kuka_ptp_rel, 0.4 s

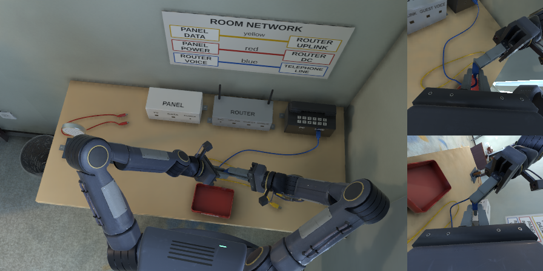R joints 34 42 17 125 68 46 -59, 388 -73 161, 21 93 -29, 29 22 93, 12. L joints 5 37 27 126 47 6 102, 380 -42 159, 16 -68 -71, -75 -56 37, 14. Torso joints 550. Base. Camera -26 -39 1471, 38 6 -92, 13 -99 -1

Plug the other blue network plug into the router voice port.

R: GRIP(29.9)
L: GRIP(0.0)
